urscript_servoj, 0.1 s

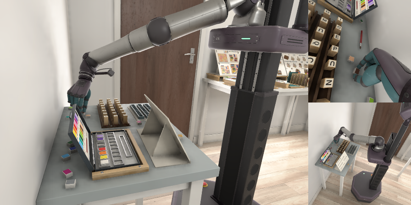R joints 24 112 -86 30 135 81 -121, 609 -312 15, 7 -5 -100, 60 80 0, 8, tips 15 29 124, 15 61 126, 7 43 72, -10 41 64, -21 39 58. Torso joints 850. Base. Camera 774 505 300, -52 -81 -28, -85 53 5
servoj([0.4142, 1.9620, -1.4934, 0.5273, 2.3542, 1.4060, -2.1167])
rq_move(234)
set_thumb([0.015, 0.029, 0.124])
set_index([0.015, 0.061, 0.126])
set_middle([0.007, 0.043, 0.072])
set_ring([-0.010, 0.041, 0.064])
set_little([-0.021, 0.039, 0.058])
set_torso([0.850])
set_base([0.000, 0.000, 0.0000])

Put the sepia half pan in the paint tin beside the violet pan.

servoj([0.3882, 1.9503, -1.4876, 0.5754, 2.3542, 1.4275, -2.1222])
rq_move(241)
set_thumb([0.015, 0.031, 0.124])
set_index([0.016, 0.058, 0.126])
set_middle([0.007, 0.043, 0.071])
set_ring([-0.010, 0.041, 0.063])
set_base([0.000, 0.000, -0.0001])
